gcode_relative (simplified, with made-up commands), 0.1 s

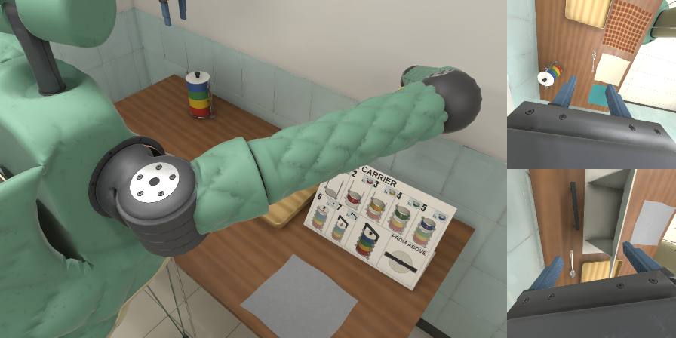R 922 -304 1106, -27 -4 -96, -91 -32 27, 110. L 652 409 1411, 0 0 -100, -100 0 0, 55. Base. Camera -150 -635 1931, 55 49 -68, 66 -75 -1

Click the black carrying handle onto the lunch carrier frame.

T1 G91 G1 X-1.1 Y-17.7 Z-4.0 A-0.8 B0.2 C-2.6 S110.0
